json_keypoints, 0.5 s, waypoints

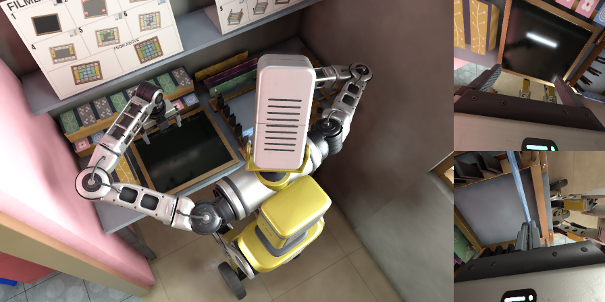R 285 -225 942, 0 0 -100, -99 10 0, 3. L 403 167 1053, 0 0 -100, 0 -100 0, 110. Base. Camera -214 311 2049, 39 -25 -89, -56 -83 -1
{"right": {"points": [285.6, -225.0, 1062.1, 296.8, -226.6, 942.0, 273.7, -224.2, 942.1]}, "left": {"points": [403.1, 167.4, 1173.2, 403.2, 102.3, 1053.2, 403.1, 232.3, 1053.1]}, "base": [0.0, 0.0, 0.000]}

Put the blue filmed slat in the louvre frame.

{"right": {"points": [285.5, -225.4, 1026.6, 295.2, -226.7, 906.5, 275.3, -224.7, 906.6]}, "left": {"points": [403.2, 167.1, 1173.2, 403.3, 102.1, 1053.2, 403.1, 232.1, 1053.2]}, "base": [0.0, -0.1, 0.000]}
